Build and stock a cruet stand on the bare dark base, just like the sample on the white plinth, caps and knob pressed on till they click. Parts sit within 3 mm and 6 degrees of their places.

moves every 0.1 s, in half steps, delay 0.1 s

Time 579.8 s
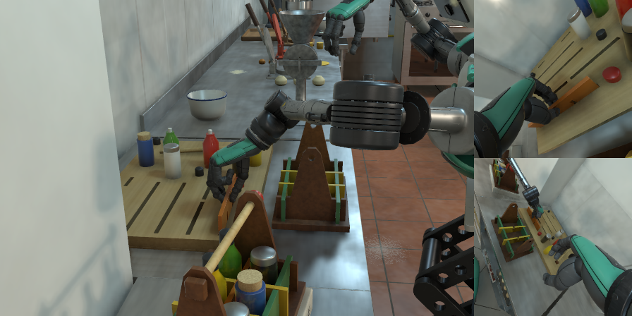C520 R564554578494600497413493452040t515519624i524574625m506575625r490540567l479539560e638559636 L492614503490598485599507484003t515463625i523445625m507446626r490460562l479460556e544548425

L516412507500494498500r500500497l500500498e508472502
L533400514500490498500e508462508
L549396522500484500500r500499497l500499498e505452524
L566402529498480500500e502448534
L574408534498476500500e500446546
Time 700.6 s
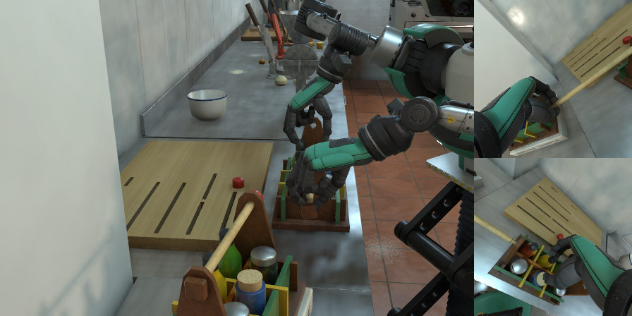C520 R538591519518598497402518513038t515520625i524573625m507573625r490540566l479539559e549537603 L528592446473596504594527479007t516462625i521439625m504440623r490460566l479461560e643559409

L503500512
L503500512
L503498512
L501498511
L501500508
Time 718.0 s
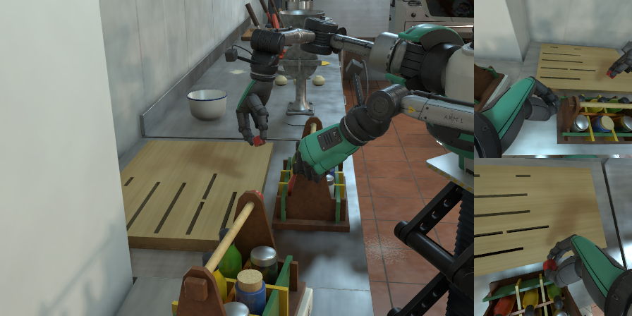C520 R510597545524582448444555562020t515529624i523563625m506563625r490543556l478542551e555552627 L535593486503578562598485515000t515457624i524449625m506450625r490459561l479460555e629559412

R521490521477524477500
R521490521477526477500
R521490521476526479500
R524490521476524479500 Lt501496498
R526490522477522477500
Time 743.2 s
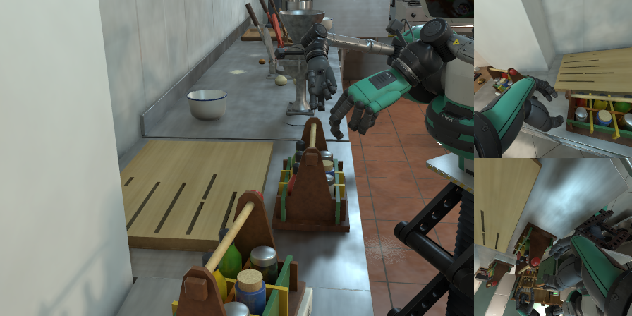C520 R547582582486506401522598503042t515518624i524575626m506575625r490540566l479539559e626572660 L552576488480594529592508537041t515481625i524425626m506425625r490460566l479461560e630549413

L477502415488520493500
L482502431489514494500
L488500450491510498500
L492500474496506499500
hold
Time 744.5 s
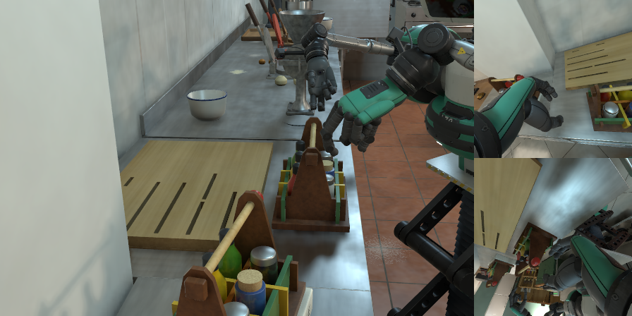C520 R547582582486506401522598503042t515518624i524575626m506575625r490540566l479539559e626572660 L547576470488597523597506523041t515481625i524425626m506425625r490460566l479461560e640554410

done
